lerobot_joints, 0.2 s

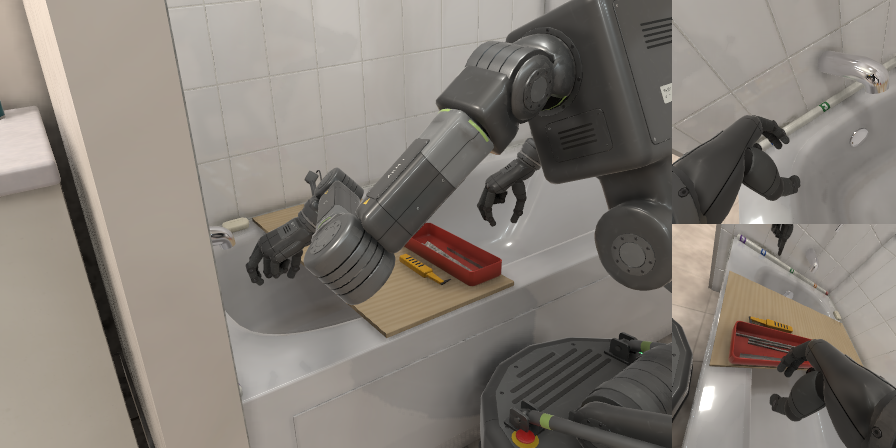R joints 67 57 -85 132 29 -49 31, 388 -106 114, 0 0 -100, 58 81 0, 34, tips 15 22 124, 23 71 125, 6 71 125, -10 40 66, -21 40 59. L joints 30 54 -27 114 3 -94 114, 511 431 122, 27 7 -96, -23 -96 -13, 50, tips 15 -14 124, 24 -80 125, 6 -79 125, -10 -40 66, -21 -39 59. Torso joints 52. Base. Camera -392 860 660, 77 -50 -41, -57 -82 -8
{"right_j1.pos": 67.2, "right_j2.pos": 57.0, "right_j3.pos": -85.4, "right_j4.pos": 132.4, "right_j5.pos": 29.4, "right_j6.pos": -48.6, "right_j7.pos": 31.3, "right_grip.pos": 36, "right_thumb_x.pos": 15.1, "right_thumb_y.pos": 22.0, "right_thumb_z.pos": 124.1, "right_index_x.pos": 23.3, "right_index_y.pos": 71.4, "right_index_z.pos": 125.5, "right_middle_x.pos": 6.4, "right_middle_y.pos": 71.1, "right_middle_z.pos": 125.3, "right_ring_x.pos": -9.8, "right_ring_y.pos": 40.2, "right_ring_z.pos": 65.7, "right_little_x.pos": -21.4, "right_little_y.pos": 39.5, "right_little_z.pos": 59.0, "left_j1.pos": 30.1, "left_j2.pos": 54.0, "left_j3.pos": -27.4, "left_j4.pos": 114.1, "left_j5.pos": 3.4, "left_j6.pos": -93.9, "left_j7.pos": 114.1, "left_grip.pos": 52, "left_thumb_x.pos": 14.8, "left_thumb_y.pos": -14.3, "left_thumb_z.pos": 124.2, "left_index_x.pos": 23.9, "left_index_y.pos": -79.6, "left_index_z.pos": 125.1, "left_middle_x.pos": 6.5, "left_middle_y.pos": -79.1, "left_middle_z.pos": 124.9, "left_ring_x.pos": -10.1, "left_ring_y.pos": -40.4, "left_ring_z.pos": 65.8, "left_little_x.pos": -21.0, "left_little_y.pos": -38.6, "left_little_z.pos": 59.4, "t1.pos": 51.8, "forward.pos": 0.0, "left.pos": 0.0, "turn_left.pos": 0.0}

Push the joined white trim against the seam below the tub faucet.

{"done": true}
